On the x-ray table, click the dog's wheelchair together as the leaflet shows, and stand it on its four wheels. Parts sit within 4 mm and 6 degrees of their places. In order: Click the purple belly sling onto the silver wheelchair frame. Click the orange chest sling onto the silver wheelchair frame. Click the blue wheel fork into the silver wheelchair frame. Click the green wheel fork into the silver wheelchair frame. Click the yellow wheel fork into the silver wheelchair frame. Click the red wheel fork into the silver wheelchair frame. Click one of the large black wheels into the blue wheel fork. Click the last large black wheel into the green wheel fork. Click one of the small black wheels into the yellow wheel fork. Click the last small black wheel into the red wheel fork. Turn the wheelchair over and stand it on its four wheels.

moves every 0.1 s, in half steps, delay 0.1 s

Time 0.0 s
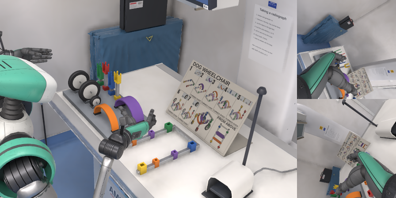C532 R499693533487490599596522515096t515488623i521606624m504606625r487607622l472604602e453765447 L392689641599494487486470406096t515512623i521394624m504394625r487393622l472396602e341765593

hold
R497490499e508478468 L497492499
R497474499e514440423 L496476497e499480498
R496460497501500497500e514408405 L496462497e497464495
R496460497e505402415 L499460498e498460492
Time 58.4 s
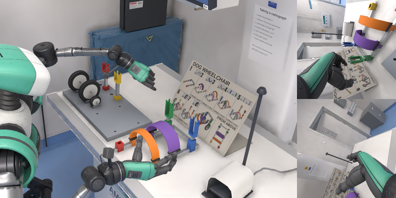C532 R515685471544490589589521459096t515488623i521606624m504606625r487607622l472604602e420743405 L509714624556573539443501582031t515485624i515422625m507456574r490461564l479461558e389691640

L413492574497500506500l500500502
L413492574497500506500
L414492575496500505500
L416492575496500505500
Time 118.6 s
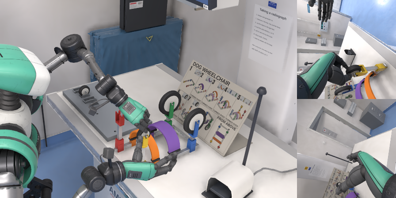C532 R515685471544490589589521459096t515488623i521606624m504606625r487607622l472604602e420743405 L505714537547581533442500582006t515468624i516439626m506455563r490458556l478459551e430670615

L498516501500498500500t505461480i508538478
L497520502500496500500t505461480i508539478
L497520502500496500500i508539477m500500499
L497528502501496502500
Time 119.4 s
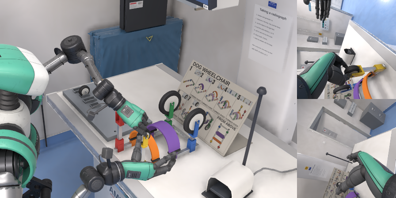C532 R514685471544490589589521459096t515488623i521606624m504606625r487607622l472604602e420743405 L504717536549580534440503580004t510465623i515437626m506455563r490457556l478459551e431672615

L505522504
L505510504
L505510504
hold
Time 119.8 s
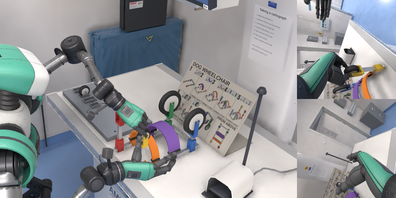C532 R515685471544490589589521459096t515488623i521606624m504606625r487607622l472604602e420743405 L504717537547581534439502579003t511464623i515437626m506455562r490457556l478459551e431672616

L504512503
hold
Lt506472487i506533485
L503510501t502490497i502512497
L503508501t500501500i500499500
L503504498i500499500
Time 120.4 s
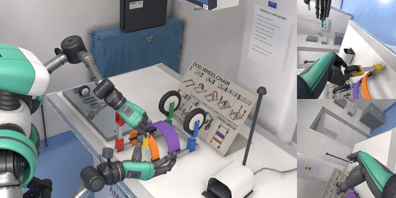C532 R515685471544490589589521459096t515488623i521606624m504606625r487607622l472604602e420743405 L504717536547581535439501579005t511466623i515436626m506455562r490457556l478459551e431671615

L503502498t501501500i500498500
L501496497t501501500i500498500
L497490495t501505500i500495500m500500502r500501501l500501501
L488468491t503512500i500491499m500501506r500502504l500501504e494480497
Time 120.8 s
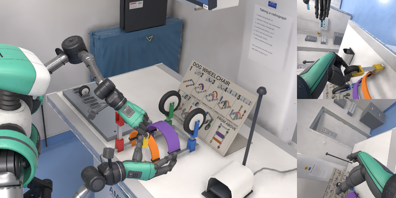C532 R515685471544490589589521459096t515488623i521606624m504606625r487607622l472604602e420743405 L504717536546582535439500579010t511469623i515434626m506455563r490457556l478459551e431671615

L475448491499500498500t504512501i500494500r500501503l500501503e486472499
L456440508t503506501i500497500m500500506r500501506l501501506e469476518
L444448536m500500506r500501505l501501504e451488539
L439466564r500501505l501501504e433502556
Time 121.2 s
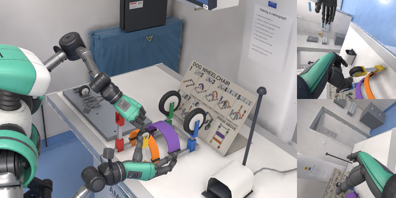C532 R515685471544490589589521459096t515488623i521606624m504606625r487607622l472604602e420743405 L499708535547581534439501579024t515481624i515427626m506456569r490459561l478460556e428667616

L439486584m500500503r500500502
L441494592500500500500r500500502l500500501
L445490595r500500501
L449488597
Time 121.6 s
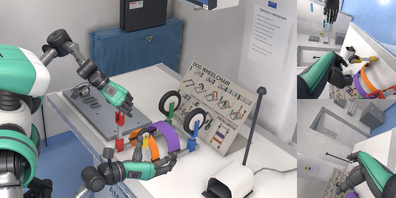C532 R515685471544490589589521459096t515488623i521606624m504606625r487607622l472604602e420743405 L485703553548581534440502580023t515480624i515427626m506457574r490460566l479461560e406673632

L452486598
L453488600
L455492600
L456500602
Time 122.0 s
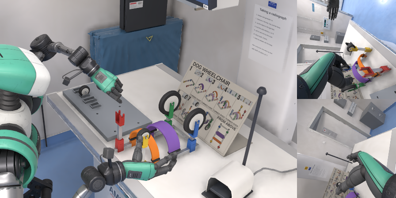C532 R515685471544490589589521459096t515488623i521606624m504606625r487607622l472604602e420743405 L476701571548581534440502580023t515480624i515427626m506456574r490460566l479461560e390682638

L455508600499500503500
L452518598500500504500
L451526596500500504500e411570481
L449532590
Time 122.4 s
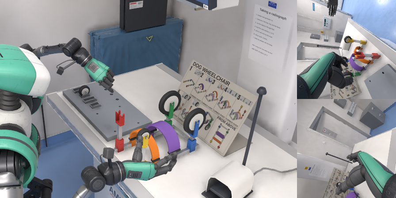C532 R515685471544490589589521459096t515488623i521606624m504606625r487607622l472604602e420743405 L465703594547582534440502580023t515480624i515427626m506456574r490460566l479461560e363700638

L447538587499502503500
L446544583
L443546582500500504500e432556456
L442544581498500505500e445552455
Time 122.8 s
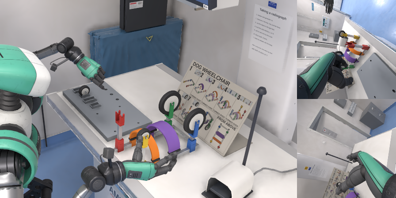C532 R515685471544490589589521459096t515488623i521606624m504606625r487607622l472604602e420743405 L453711612546583532441502580023t515480624i515427626m506456574r490460566l479461560e347713629

L445544581
L446542583499502503500
L447540587500502504500e471524468
L451534589500502504500e481516478
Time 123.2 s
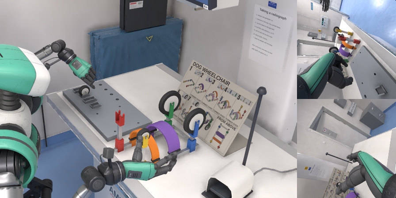C532 R515685471544490589589521459096t515488623i521606624m504606625r487607622l472604602e420743405 L441721629545584531441502581023t515480624i515427626m506456574r490460566l479461560e338721620

L454532590e489512485
L453530593499500503500e496504493
L454528594499500503500
L454528594500500504500
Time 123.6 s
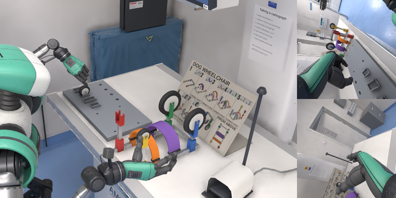C532 R515685471544490589589521459096t515488623i521606624m504606625r487607622l472604602e420743405 L431728648543585529442501582023t515480624i515427626m506456574r490460566l479461560e336722618

L457532591500500504500e509492511
L471542580e514498513
L491552567499500503500e518498515
L506548543
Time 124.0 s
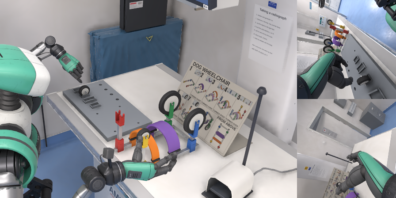C532 R515685471544490589589521459096t515488623i521606624m504606625r487607622l472604602e420743405 L423736666542586528443501582023t515480624i515427626m506456574r490460566l479461560e339721620

L513538523
L509520509503500501500
hold
hold
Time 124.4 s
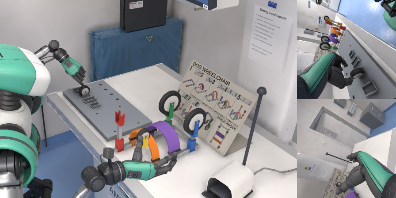C532 R515685471544490589589521459096t515488623i521606624m504606625r487607622l472604602e420743405 L425743671541587528443500582023t515480624i515427626m506456574r490460566l479461560e340721622

L507514505t500497500i500503500
L516530512t500495499i500506499
L519536514502502499500t501484497i502516496m500500498r500500498l500500498
L516532512t500498500i500503500m500500501r499500500l501500500
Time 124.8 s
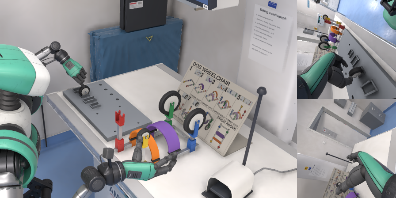C532 R515685471544490589589521459096t515488623i521606624m504606625r487607622l472604602e420743405 L427746672541587528443500582019t515477624i515430625m506456574r490460566l479461560e341721622

L510518506t500504501i499495501m500500501r500500501l500500501
Lt499508502i498492502r500500501l500500501
Lt500504501
Lt500501500i500499500
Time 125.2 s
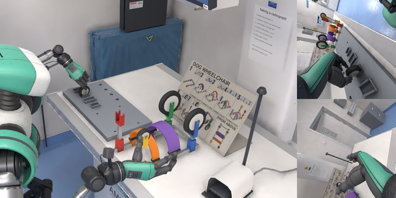C532 R515685471544490589589521459096t515488623i521606624m504606625r487607622l472604602e420743405 L429750673541586529444500583019t515477625i515430626m506456574r490460566l478461560e342721623

Lt500495500i500504500
Lt500493500i500506500
Li500506500
Lt500495500i501507500
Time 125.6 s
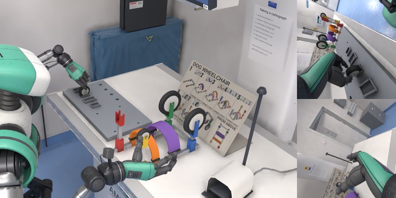C532 R515685471544490589589521459096t515488623i521606624m504606625r487607622l472604602e420743405 L429750673542586529444500583012t515472625i515434626m506456574r490460566l478461560e342721623

Lt500495500i501507500
Lt500495500i501507500
Lt501493498i501507498m500500499
Lt502486495i502513495m500500497r500500497l501500497
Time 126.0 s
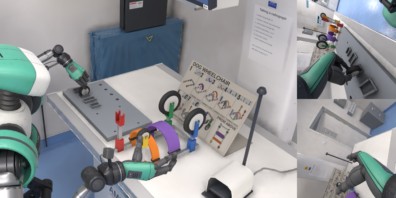C532 R515685471544490589589521459096t515488623i521606624m504606625r487607622l472604602e420743405 L429750673542586529444500583007t515470625i516438627m506456574r490460566l478461560e342721623

Lt502480493i503519492
L500484500m500500497r500500497
L500466500t502480494i503519493m500500497r500500497l501500497
L500442500t502480493m500500497e509494509
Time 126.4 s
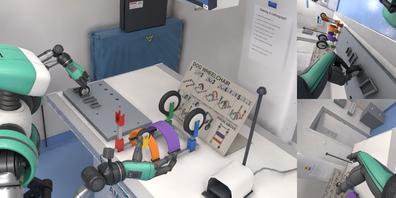C532 R515685471544490589589521459096t515488623i521606624m504606625r487607622l472604602e420743405 L429749673542586529444500583006t515469624i516439626m507456571r490460563l479461557e342720623

L501426497m500500497r500500497l500500498
L507414487m500500497r500500497l500500498
L512412473
L524426445m500500497r500499498l500499498
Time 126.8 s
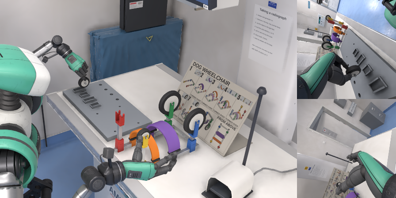C532 R515685471544490589589521459096t515488623i521606624m504606625r487607622l472604602e420743405 L429735673542586529444500583006t515468624i516439626m507456567r490460560l479461554e344718626

L537450422e500500500
L543466409498498501500m500500497r500499498e502506499
L544468407
L544468407m500499498r499499499l500499499
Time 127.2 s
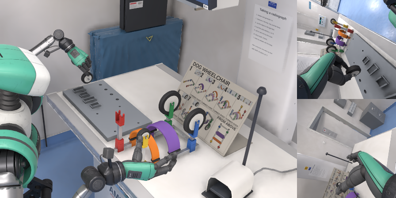C532 R515685471544490589589521459096t515488623i521606624m504606625r487607622l472604602e420743405 L436722658541587529443499582006t515468624i516439626m507456564r490459557l479460552e344717626

L542470408
L541470406e516490512
L543470405r500498499l500499500e523486517
L544470407e530482520
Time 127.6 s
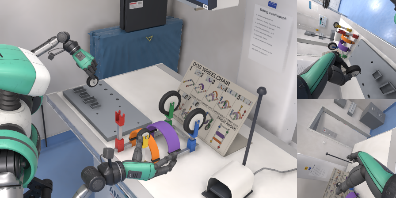C532 R515685471544490589589521459096t515488623i521606624m504606625r487607622l472604602e420743405 L447715636541587529443499582006t515468624i516439626m507455562r490458556l478459551e347713629

L542470408
L542468408
L544470407
L544470407
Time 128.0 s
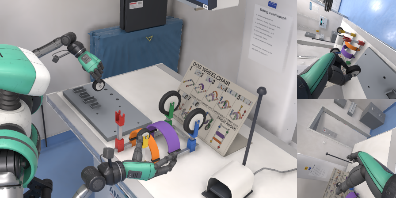C532 R515685471544490589589521459096t515488623i521606624m504606625r487607622l472604602e420743405 L456709617541587529443499582006t515468624i516439626m507455562r490457556l478458551e356706635

L544470407500498500500
L544472407
L546472406
L549478406
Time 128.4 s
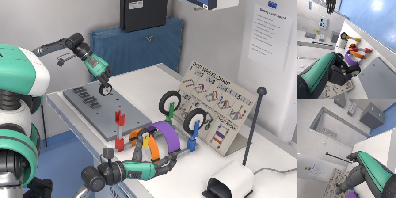C532 R515685471544490589589521459096t515488623i521606624m504606625r487607622l472604602e420743405 L466703597540587530442499581006t515468624i516439626m507455562r490457556l478458551e371694639

L552484409
L552496416
L548508425e569452489
L538516445
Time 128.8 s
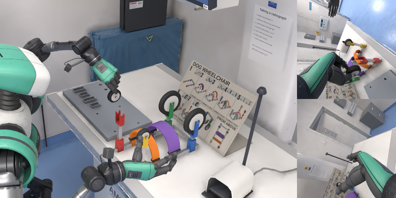C532 R515685471544490589589521459096t515488623i521606624m504606625r487607622l472604602e420743405 L477701579540587530442499581006t515468624i516439626m507455562r490457556l478458551e389683638

L524518466499500498500
L512514484
hold
hold
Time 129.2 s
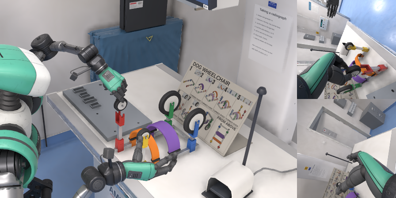C532 R515685471544490589589521459096t515488623i521606624m504606625r487607622l472604602e420743405 L482704572540587530442499581006t515468624i516439626m507455562r490457556l478458551e394680637

hold
L498502497499500498500
L497506495
L496516497499500498500
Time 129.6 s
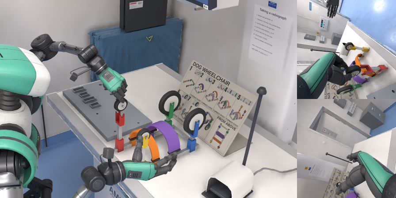C532 R515685471544490589589521459096t515488623i521606624m504606625r487607622l472604602e420743405 L481704571541586529442500581006t515468624i516439626m507455562r490457556l478458551e393681637

L498526501
L500530500
L500528500
L500524500
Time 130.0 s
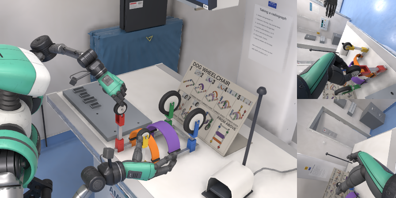C532 R515685471544490589589521459096t515488623i521606624m504606625r487607622l472604602e420743405 L481710571542586529442501581006t515468624i516439626m507455562r490457556l478458551e392683638

L500518500
L500514500
L498514501
hold
